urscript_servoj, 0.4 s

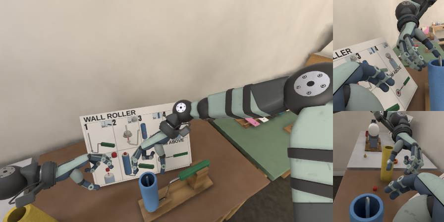R joints 137 19 25 105 -34 -50 -26, 365 -11 223, -65 17 -74, 24 97 1, 65, tips 13 1 105, 20 78 105, 5 78 105, -8 34 56. L joints 144 75 29 130 8 -25 -49, 382 124 209, -26 -69 -68, -77 57 -29, 49, tips 13 -8 105, 20 -70 105, 5 -70 106, -8 -34 55. Torso joints 682. Base. Head -11 39. Camera 138 -15 626, 76 -15 -63, -20 -98 0
servoj([2.3862, 0.3321, 0.4332, 1.8302, -0.5949, -0.8781, -0.4466]) # right
rq_move(50) # right
set_thumb([0.013, 0.001, 0.105]) # right
set_index([0.020, 0.078, 0.105]) # right
set_middle([0.005, 0.078, 0.105]) # right
set_ring([-0.008, 0.034, 0.056]) # right
servoj([2.5084, 1.3029, 0.5077, 2.2671, 0.1376, -0.4358, -0.8583]) # left
rq_move(100) # left
set_thumb([0.013, -0.008, 0.105]) # left
set_index([0.020, -0.070, 0.105]) # left
set_middle([0.005, -0.070, 0.106]) # left
set_ring([-0.008, -0.034, 0.055]) # left
set_torso([0.682])
set_base([0.000, 0.000, 0.0000])
set_head([-0.2001, 0.6826])

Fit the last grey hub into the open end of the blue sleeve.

servoj([2.5763, 0.3808, 0.3462, 1.7936, -0.5402, -0.8476, -0.4688]) # right
servoj([2.5101, 1.3047, 0.5070, 2.2680, 0.1396, -0.4362, -0.8589]) # left
set_middle([0.005, -0.071, 0.106]) # left
set_base([0.000, 0.000, 0.0002])
